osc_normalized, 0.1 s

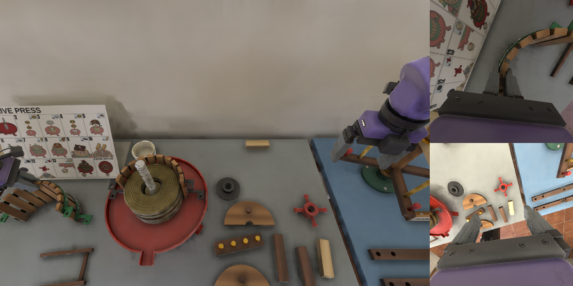R 388 -328 363, 0 0 -100, -17 -99 0, 94. L 443 612 120, 8 -25 -96, -95 -31 0, 15. Base. Head 0 52. Camera 125 0 755, 62 0 -79, 0 -100 0

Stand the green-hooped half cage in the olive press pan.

[0.000, 0.000, 0.000, 0.000, 0.000, 0.000, -1.00, 0.001, 0.001, 0.062, 0.000, 0.000, 0.000, 1.00, 0.000, 0.000, 0.000, 0.000, 0.000]
